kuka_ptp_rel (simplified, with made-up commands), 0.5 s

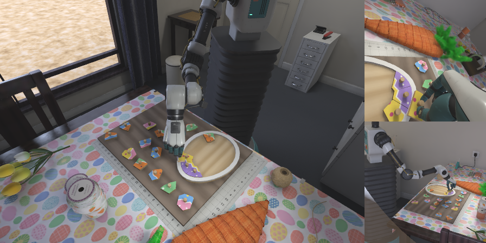R joints 25 24 75 21 -64 1, 564 -423 95, 0 0 -100, 99 -13 0, 2, tips 15 33 124, 16 57 126, 6 44 70, -9 41 62, -21 39 56. Torso joints 395. Base. Camera 1073 -475 723, -73 9 -67, 12 99 0

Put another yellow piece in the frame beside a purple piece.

PTP_REL {A1 6.78, A2 -9.98, A3 -10.80, A4 -5.30, A5 4.47, A6 -7.87}
GRIP(0.0)
